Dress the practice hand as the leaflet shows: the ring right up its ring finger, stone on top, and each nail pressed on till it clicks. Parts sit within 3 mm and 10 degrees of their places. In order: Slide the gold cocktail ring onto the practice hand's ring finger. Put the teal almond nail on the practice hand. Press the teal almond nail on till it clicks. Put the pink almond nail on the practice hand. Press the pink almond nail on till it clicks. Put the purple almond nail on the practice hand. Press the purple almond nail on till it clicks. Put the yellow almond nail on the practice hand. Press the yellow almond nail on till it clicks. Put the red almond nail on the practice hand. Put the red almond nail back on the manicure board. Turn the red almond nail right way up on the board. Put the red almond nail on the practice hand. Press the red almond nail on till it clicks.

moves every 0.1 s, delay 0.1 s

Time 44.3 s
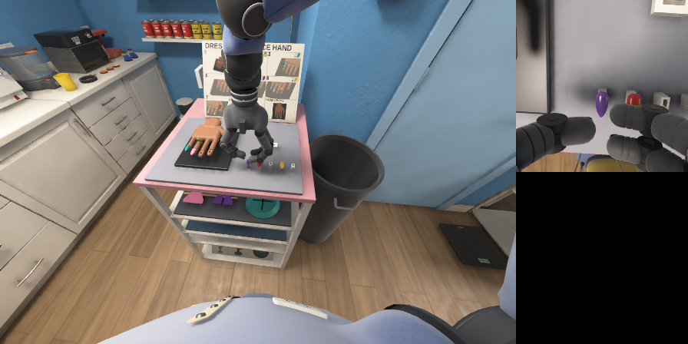C549 R495591345499600500599501488010t500483659i515516661m485515660e594458329

hold
R500505503500500499500
R500511507
R499513507
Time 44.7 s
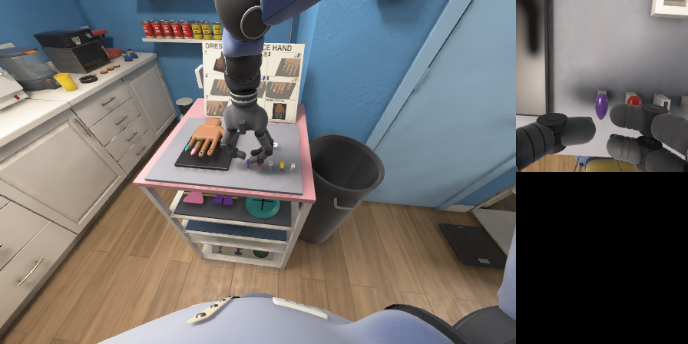C549 R495592346500600500599500488010t500483659i515516661m485515660e593458329

R499512505
R500510502500500500500
R500508500
R499505499
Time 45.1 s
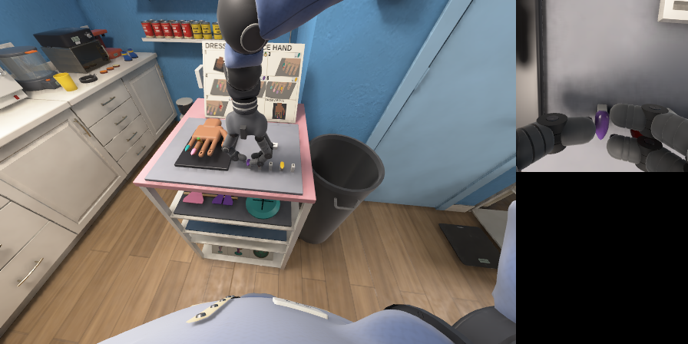C549 R496598349500600500599500488010t500483659i515516661m485515660e592462333

hold
hold
hold
Rt500505500i500494500m500495501
hold
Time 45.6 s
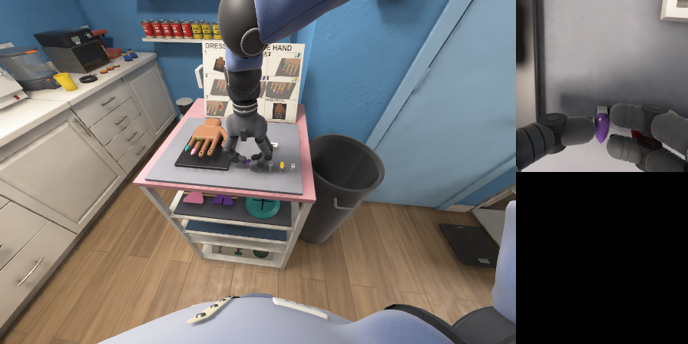C549 R495599349500600500599500488010t500483659i515516661m485515660e591463334

Ri500494499m500495500
Rt500499499i500499499
Rt500503498i500497498m500497498
hold
